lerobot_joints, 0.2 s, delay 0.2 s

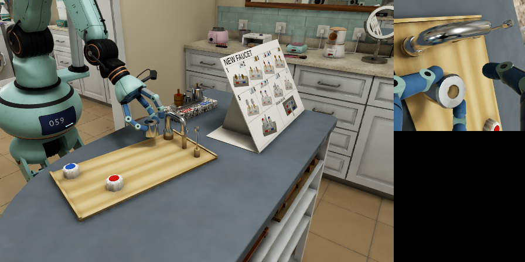R joints -2 23 123 -14 -18 68, 554 40 934, 68 10 -73, 49 -80 35, 52, tips 0 -31 147, 34 20 146, -28 16 147. Torso joints 266. Camera 1140 -494 1292, -55 70 -45, 79 62 0
{"j1.pos": -2.1, "j2.pos": 23.0, "j3.pos": 122.7, "j4.pos": -14.0, "j5.pos": -17.6, "j6.pos": 68.1, "grip.pos": 37, "thumb_x.pos": 0.0, "thumb_y.pos": -30.9, "thumb_z.pos": 146.9, "index_x.pos": 34.2, "index_y.pos": 20.0, "index_z.pos": 146.5, "middle_x.pos": -27.5, "middle_y.pos": 16.0, "middle_z.pos": 147.1, "t1.pos": 266.3}

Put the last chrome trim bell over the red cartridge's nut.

{"j1.pos": -11.6, "j2.pos": 14.0, "j3.pos": 131.1, "j4.pos": 5.1, "j5.pos": -16.5, "j6.pos": 52.4, "grip.pos": 26, "thumb_x.pos": 0.0, "thumb_y.pos": -23.5, "thumb_z.pos": 145.0, "index_x.pos": 34.1, "index_y.pos": 20.3, "index_z.pos": 146.4, "middle_x.pos": -20.9, "middle_y.pos": 7.0, "middle_z.pos": 144.0, "t1.pos": 266.3}
